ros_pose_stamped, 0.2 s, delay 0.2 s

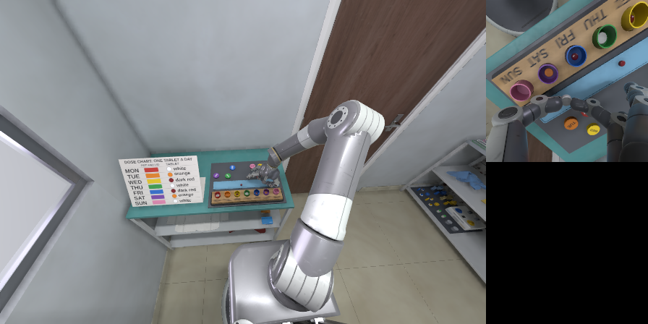R 568 -43 72, 9 10 -99, 59 80 13, 12, tips 0 -20 158, 30 107 169, 0 16 160, -30 109 169. Base. Camera 17 149 920, 65 -6 -76, -10 -100 0
pose: {position: {x: 0.5676, y: -0.0429, z: 0.0716}, orientation: {x: 0.311, y: 0.948, z: 0.063, w: 0.025}}
gripper: {position: 0.0120}
thumb: {thumb_x: 0.0000, thumb_y: -0.0197, thumb_z: 0.1582}
index: {index_x: 0.0303, index_y: 0.1074, index_z: 0.1694}
middle: {middle_x: 0.0000, middle_y: 0.0156, middle_z: 0.1603}
ring: {ring_x: -0.0303, ring_y: 0.1087, ring_z: 0.1690}
base: {forward: 0.0000, left: 0.0000, turn_left: 0.000}

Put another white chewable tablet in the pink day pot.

pose: {position: {x: 0.5255, y: -0.0940, z: 0.0809}, orientation: {x: 0.345, y: 0.936, z: 0.061, w: 0.025}}
gripper: {position: 0.0000}
thumb: {thumb_x: 0.0000, thumb_y: -0.0159, thumb_z: 0.1564}
index: {index_x: 0.0303, index_y: 0.1008, index_z: 0.1735}
middle: {middle_x: 0.0000, middle_y: 0.0094, middle_z: 0.1575}
ring: {ring_x: -0.0303, ring_y: 0.1005, ring_z: 0.1736}
base: {forward: 0.0003, left: 0.0000, turn_left: 0.000}
